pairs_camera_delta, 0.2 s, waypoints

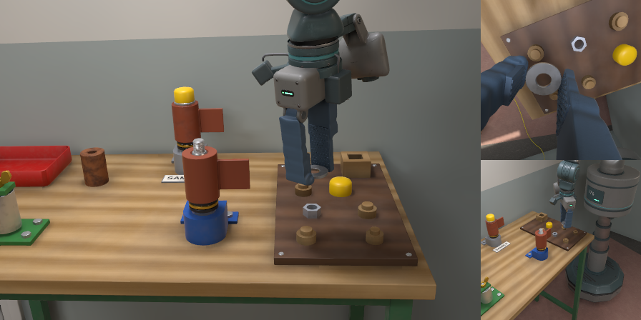R 111 4 732, 12 88 46, 64 -42 64, 38. Camera 399, -5 -92 -39

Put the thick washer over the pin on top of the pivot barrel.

position x=-49 y=-26 z=+0 rotation rx=-0.3 ry=+2.6 rz=+1.4 grip=-10
